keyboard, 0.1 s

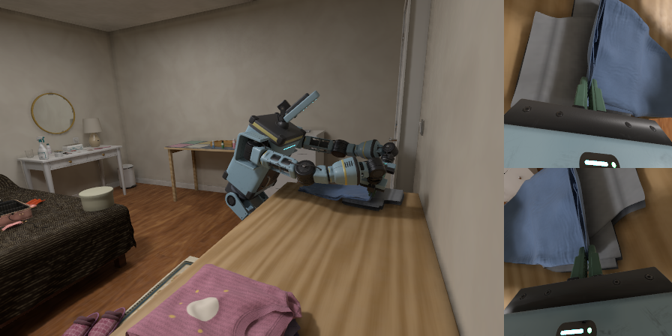R 581 481 1329, 20 80 57, 82 18 -54, 5. L 698 478 1509, -45 80 -41, -82 -19 54, 5. Base. Camera 1333, -1 24 97, 100 4 0

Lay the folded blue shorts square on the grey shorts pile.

R> d1 f5 s2 j1 x5 L> f4 i1 j1 x5
